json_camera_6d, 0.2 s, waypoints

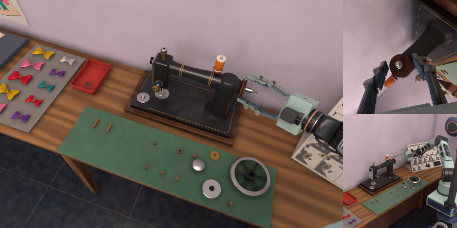R 237 -73 733, -67 -48 57, -22 86 46, 63. Base. Camera 750, 6 -54 -84
{"arm": {"position": [0.237, -0.073, 0.733], "rotation": [0.705, -0.181, 0.686, -0.223, 0.861, 0.457], "gripper": 0.063}, "base": [0.000, 0.000, 0.000]}

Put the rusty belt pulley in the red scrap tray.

{"arm": {"position": [0.237, -0.073, 0.733], "rotation": [0.705, -0.182, 0.685, -0.221, 0.862, 0.456], "gripper": 0.017}, "base": [0.000, 0.000, 0.000]}
